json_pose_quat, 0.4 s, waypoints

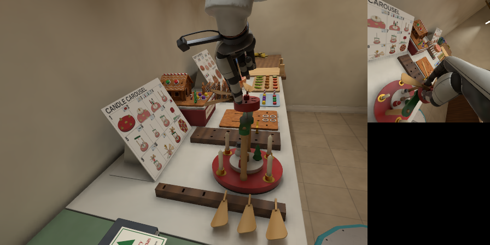R 624 -119 283, -25 -8 -97, -3 -100 9, 9, tips 21 44 176, 23 85 178, 9 62 97, -14 59 87, -31 56 78. Base. Camera 767 499 485, 3 -91 -41, -100 1 -10
{"arm": {"position": [0.624, -0.119, 0.283], "rotation": [0.043, 0.991, -0.022, -0.125], "gripper": 0.009, "thumb": [0.021, 0.044, 0.176], "index": [0.023, 0.085, 0.178], "middle": [0.009, 0.062, 0.097], "ring": [-0.014, 0.059, 0.087], "little": [-0.031, 0.056, 0.078]}, "base": [0.000, 0.000, 0.000]}

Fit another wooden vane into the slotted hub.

{"arm": {"position": [0.627, -0.113, 0.314], "rotation": [0.044, 0.991, -0.015, -0.124], "gripper": 0.004, "thumb": [0.021, 0.048, 0.176], "index": [0.023, 0.084, 0.178], "middle": [0.009, 0.062, 0.104], "ring": [-0.014, 0.056, 0.092], "little": [-0.030, 0.055, 0.083]}}
